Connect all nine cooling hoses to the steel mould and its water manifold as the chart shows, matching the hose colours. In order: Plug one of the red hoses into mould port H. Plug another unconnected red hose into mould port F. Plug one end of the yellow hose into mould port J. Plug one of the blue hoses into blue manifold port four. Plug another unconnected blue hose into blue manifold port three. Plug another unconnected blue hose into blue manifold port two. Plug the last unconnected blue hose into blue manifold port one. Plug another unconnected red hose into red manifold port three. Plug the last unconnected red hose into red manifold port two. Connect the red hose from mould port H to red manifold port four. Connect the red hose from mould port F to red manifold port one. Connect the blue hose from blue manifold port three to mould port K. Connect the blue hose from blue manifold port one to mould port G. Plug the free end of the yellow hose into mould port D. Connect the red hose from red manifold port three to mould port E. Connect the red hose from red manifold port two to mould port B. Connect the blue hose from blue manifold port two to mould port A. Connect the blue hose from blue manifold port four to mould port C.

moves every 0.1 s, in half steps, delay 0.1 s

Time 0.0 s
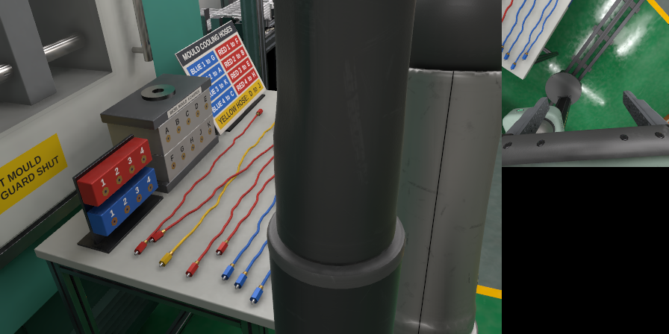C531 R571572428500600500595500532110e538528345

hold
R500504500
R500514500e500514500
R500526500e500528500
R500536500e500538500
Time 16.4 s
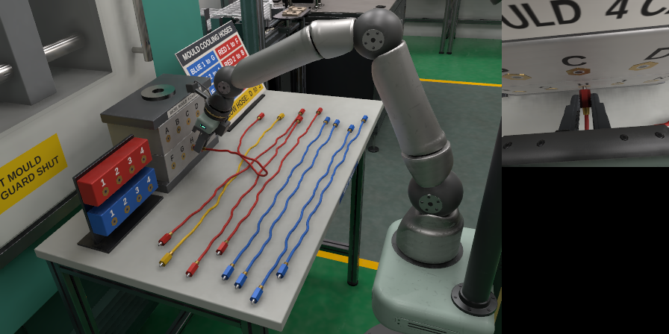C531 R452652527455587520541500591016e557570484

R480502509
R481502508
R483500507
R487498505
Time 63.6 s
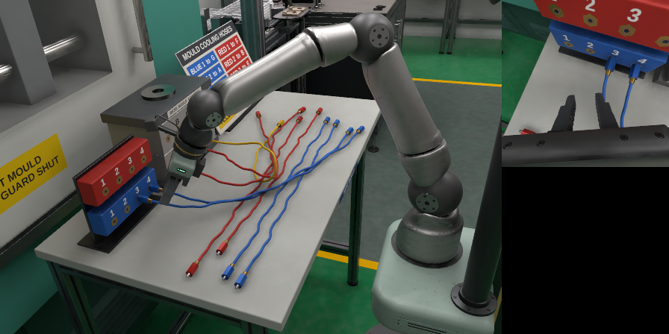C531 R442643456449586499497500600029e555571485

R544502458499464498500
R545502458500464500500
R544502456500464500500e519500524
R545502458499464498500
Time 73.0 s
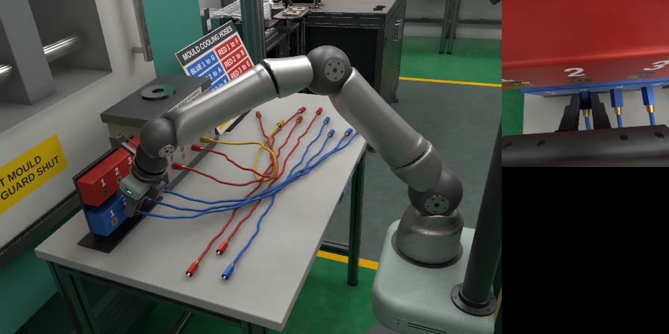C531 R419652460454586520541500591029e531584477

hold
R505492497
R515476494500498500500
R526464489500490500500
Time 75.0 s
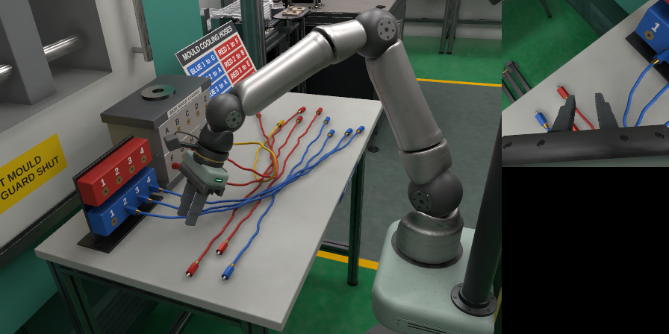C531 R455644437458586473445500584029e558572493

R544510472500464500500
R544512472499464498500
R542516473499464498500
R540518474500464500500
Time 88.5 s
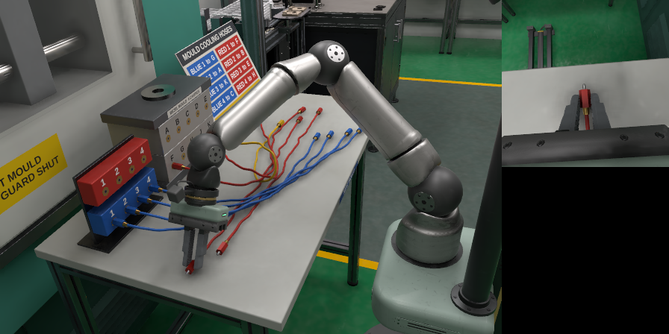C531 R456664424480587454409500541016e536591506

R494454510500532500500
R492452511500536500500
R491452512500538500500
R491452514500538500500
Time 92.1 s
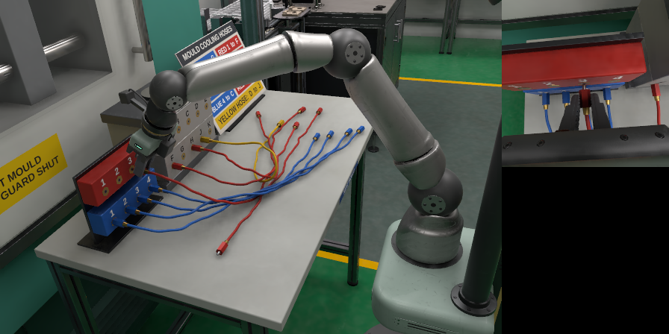C531 R427632470455587521541500591016e541577480

R483500507
R483500507
R481500508
R480500509
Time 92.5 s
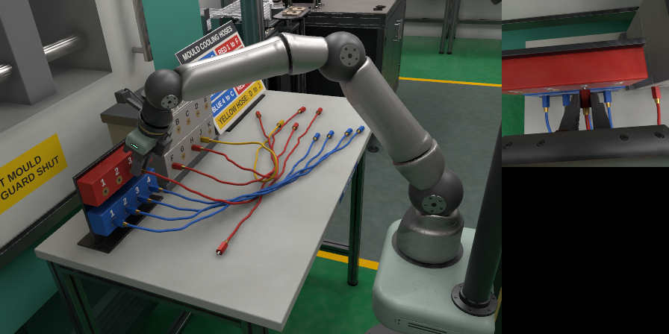C531 R425632470456587520541500591016e538579481

hold
hold
R491500505
R495500503
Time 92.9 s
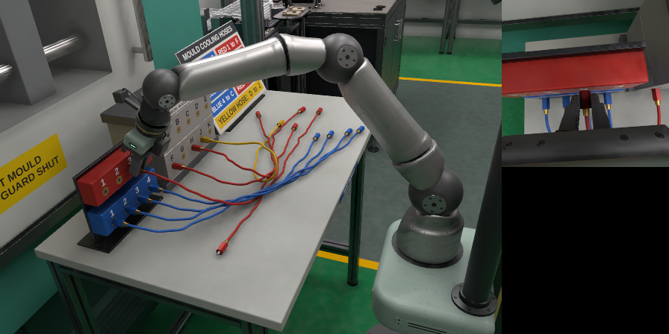C531 R424632471456588520541500591016e537580481

R498500501
R500498500
R502498499
hold
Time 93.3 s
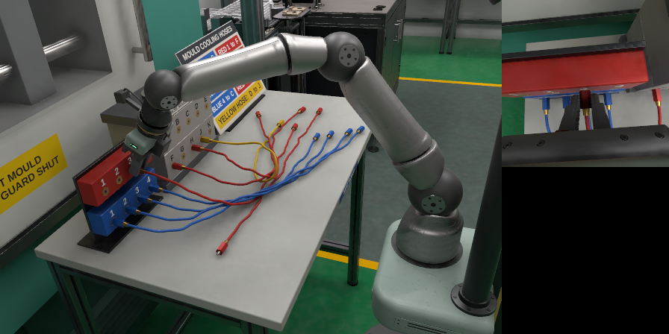C531 R424632471455587521541500591016e539579481

hold
R502498499500500500515
R504498498500500500513
hold
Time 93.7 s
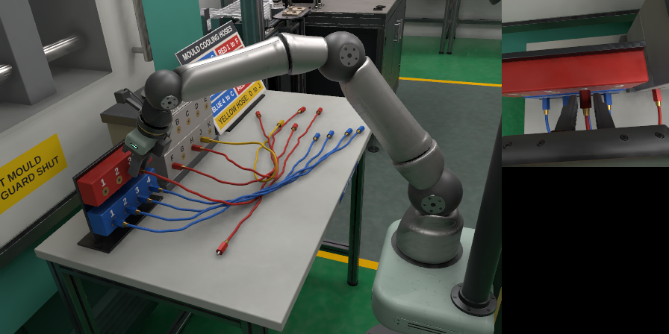C531 R425632470455587521541500591031e539579481

hold
R504492500500498500500
R515474494500496500500
R523462488500488500500
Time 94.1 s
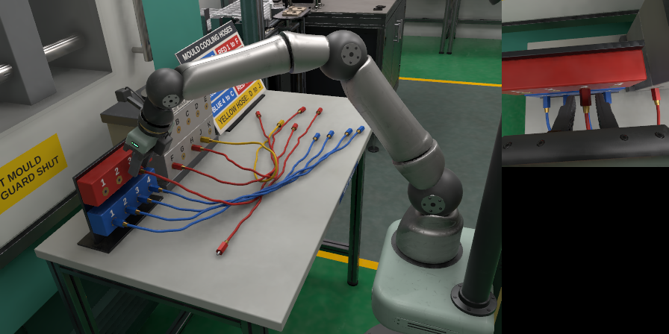C531 R426630470454587520540500592029e540579481

R528464485500476500500
R535472481500468500500
R541484476500466500500
R544494472500464500500
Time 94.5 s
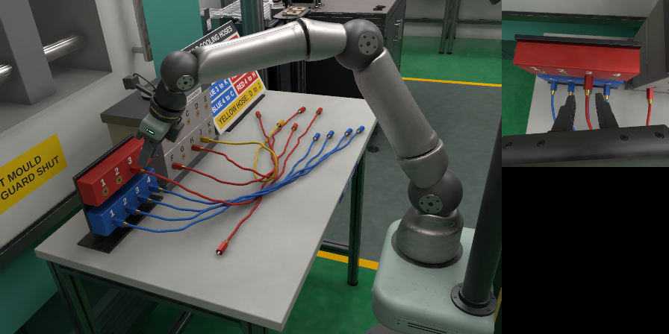C531 R433623466451586511522500598029e548574482

R544500472500464500500
R544502472500464500500
R544504472499466498500e540488510
R545506474499466498500
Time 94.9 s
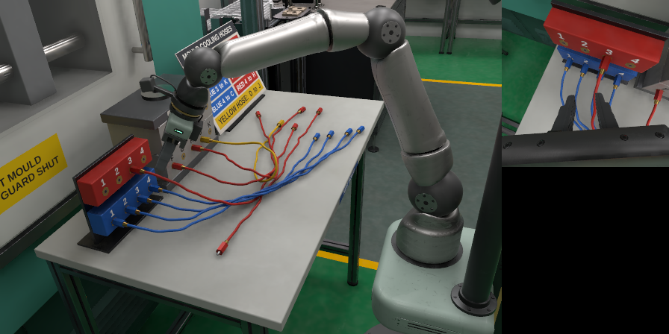C531 R443623460450586498495499600029e559569483

R545508474500464500500
R544512472500464500500
R541518476499466498500
R540524476499464498500
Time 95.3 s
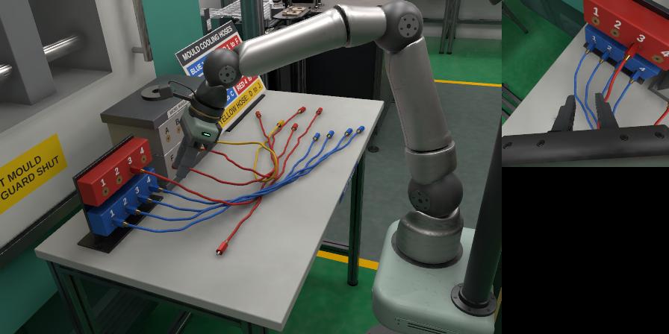C531 R452626454452586485468499595029e567567484

R540528476499464498500
R536534478499464498500e507506535
R533536480500464500500e500510543
R529538482500466500500
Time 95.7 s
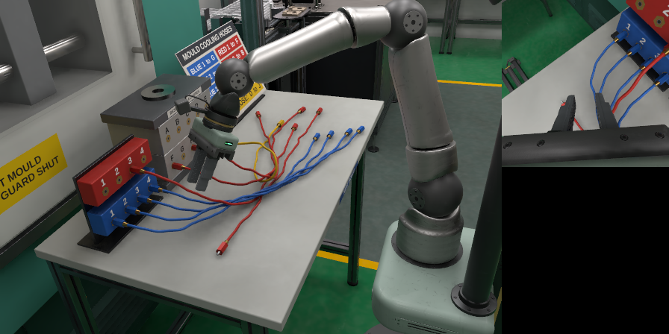C531 R461632449459587472444500583029e571567489

R527542483500466500500
R525544484500464500500
R526544486499464498500
R524544485499466498500
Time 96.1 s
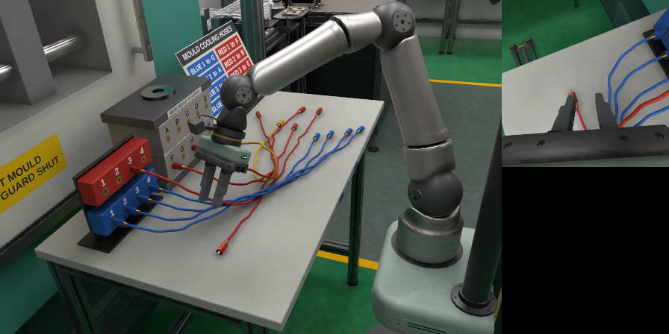C531 R467641445467587462424500565029e568571499

R522542486500468500500
R521536489500472500500
R516526491500478500500
R511516494500486500500
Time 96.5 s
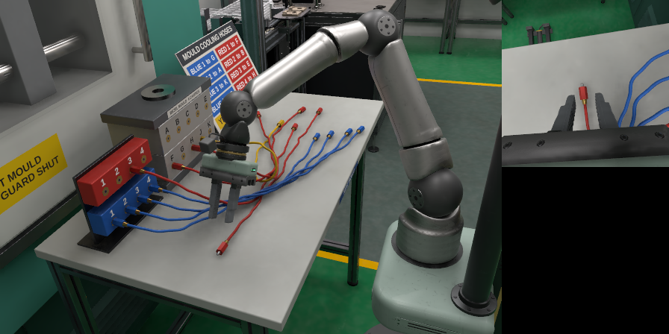C531 R471650442477587455411500545029e563576508

hold
hold
hold
R495518491
R491536484
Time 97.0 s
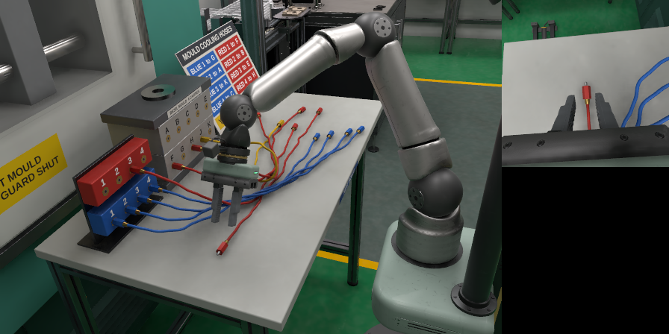C531 R472651442479587454409500542029e562578510

R491546484
R495546491
R497540495
R499532498
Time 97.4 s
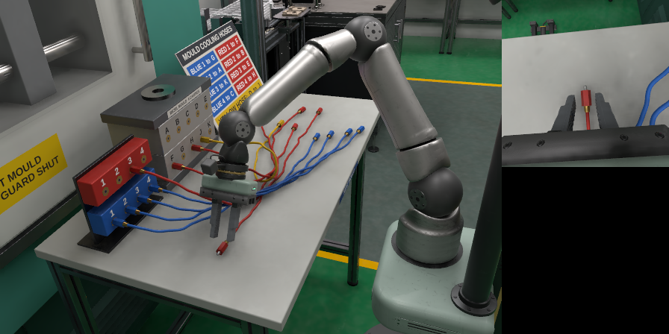C531 R471659439479587454409500542029e556580510

R500520500
hold
hold
R500500500500502500471
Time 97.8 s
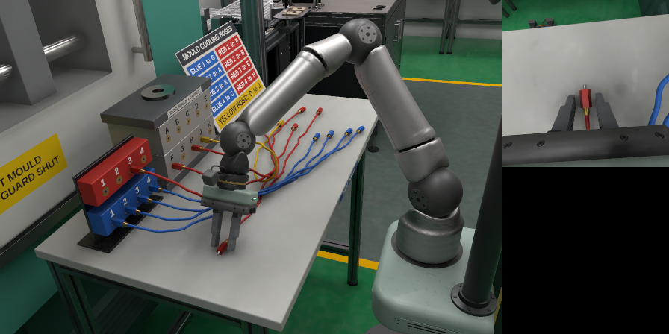C531 R471665439479586454409500542029e554581510

hold
hold
hold
R500496500
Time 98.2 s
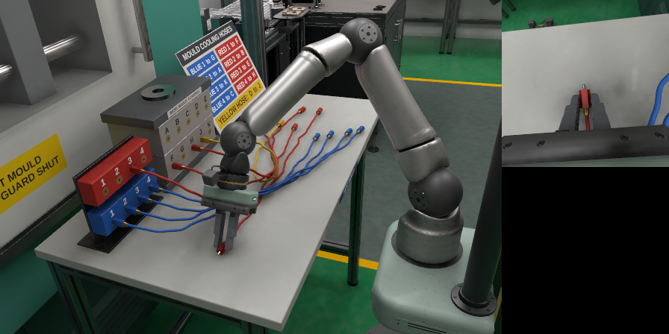C531 R471665439479587455409500543016e554581510

R496482502500504500500
R493464504500510500500
R490456503500520500500
R488454504500530500500
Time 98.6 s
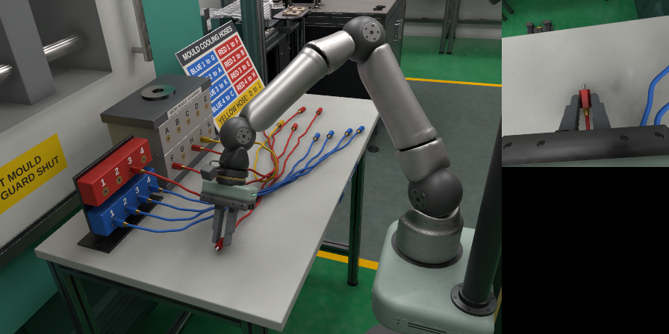C531 R470661439477587455411500546016e557579508

R487452505500536500500
R488452504500536500500
R487454505500536500500
R483454507500536500500
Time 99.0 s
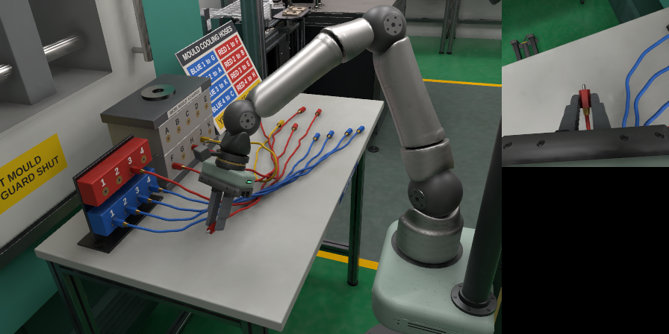C531 R467651440467587463426500567016e565571497

R480456509500536500500
R475460509500536500500
R470464512500536500500
R466466513500536500500
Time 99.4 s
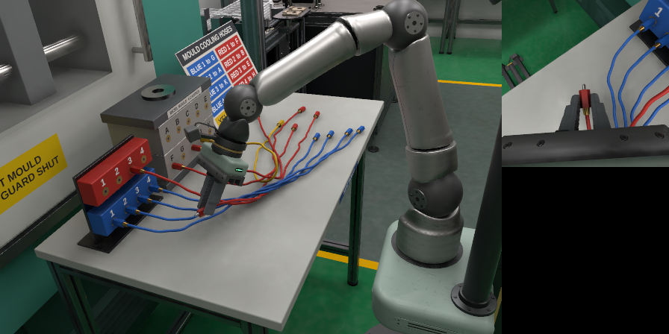C531 R463641442458587473447500585016e570566485

R463470515501536502500
R460474515500538500500
R458478516500538500500
R459482517502536499500
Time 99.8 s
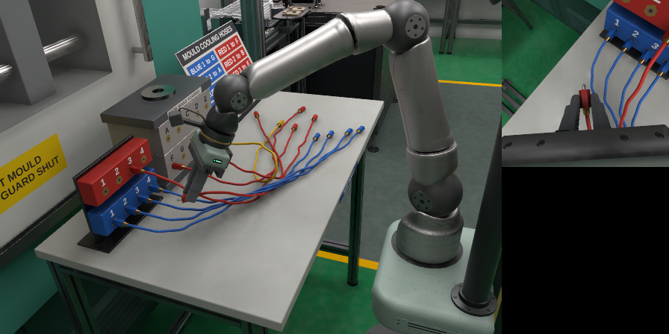C531 R455634445452587486473501596016e568566479

R458482518501536502500
R457482516501536502500
R457484516500536500500
R457486516500538500500
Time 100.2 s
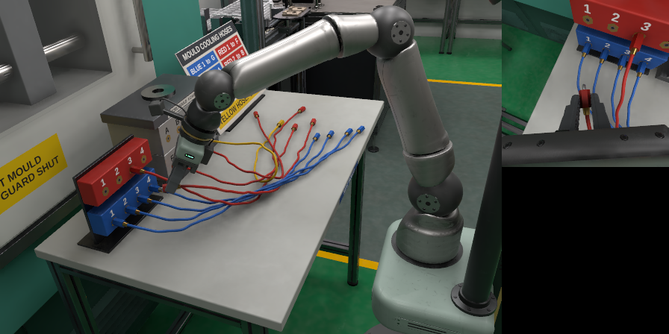C531 R446630449450587500500500600016e560568478

R457488516500538500500
R457494516500536500500
R458504518501534502500
R462510518501528502500
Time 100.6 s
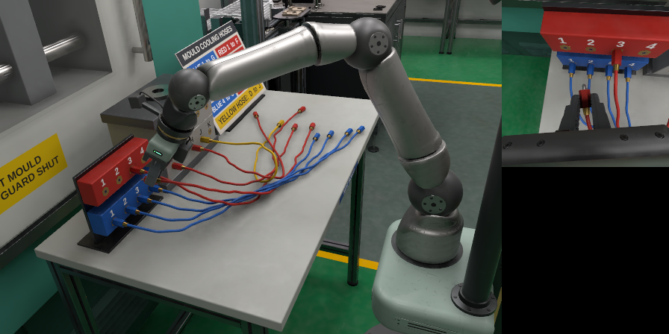C531 R436628453452587514528500596016e549572476

R466518516500516500500e458526502
R467524515500506500500
R481516510
hold
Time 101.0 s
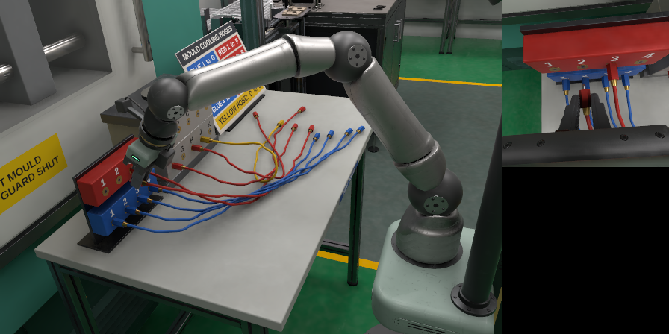C531 R429631456455587520541500591016e540578475

hold
hold
hold
hold
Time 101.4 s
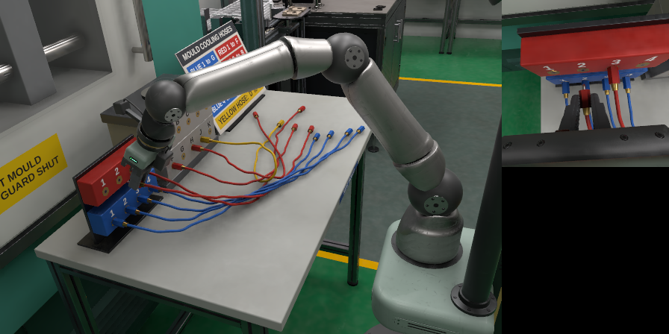C531 R427632457454587521541500591016e539578475

R488500504
R480500509
R478502510
R483498507
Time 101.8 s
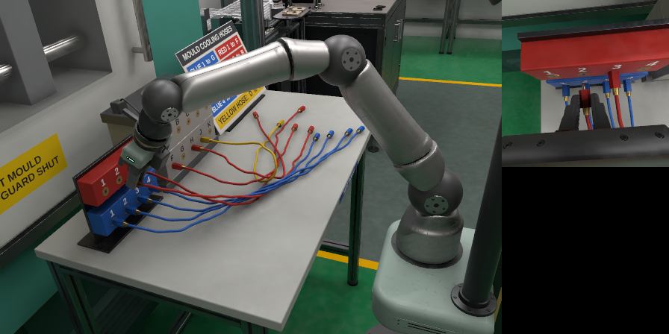C531 R425632458455587521541500591016e537580476

R483498507
R486500508
R486500508
R483500507
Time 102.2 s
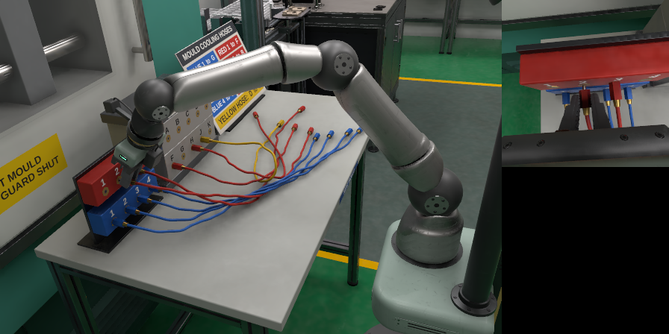C531 R422632459455587520541500591016e534582476

R481500508
R480500509
R481500508
R485500506
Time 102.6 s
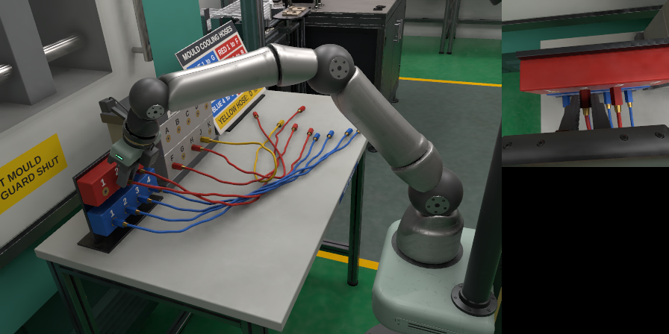C531 R420632460456587520541500591016e532584476

hold
R491500505
R495500503
R498500501
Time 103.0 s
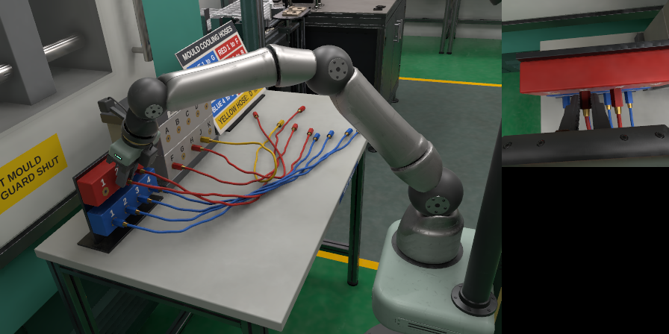C531 R420632460456587520541500591016e531584476

R500500500
R502500499
R504500498
hold
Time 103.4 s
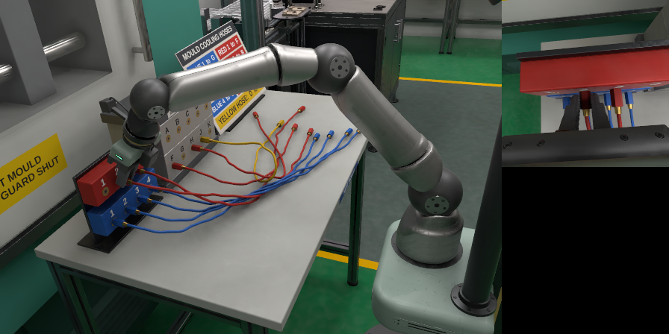C531 R420632460454587520541500591016e533583476

hold
R500500500500500500500
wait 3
R500500500500500500515
R500500500500500500513
